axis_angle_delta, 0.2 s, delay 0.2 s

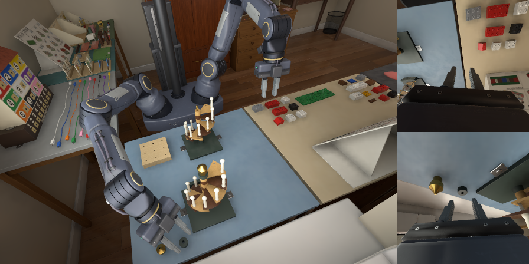R 759 -178 785, 46 39 -80, -64 77 0, 42. L 425 289 923, 20 -4 -98, 20 98 0, 32. Base. Camera 919 -126 1363, -67 16 -72, 32 94 -9

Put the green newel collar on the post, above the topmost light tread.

right position: 0.0 0.0 -0.2; rotation: -0.13 -0.99 -0.06 0.4
left position: 0.0 0.0 0.0
base: 0.0 0.0 0.0
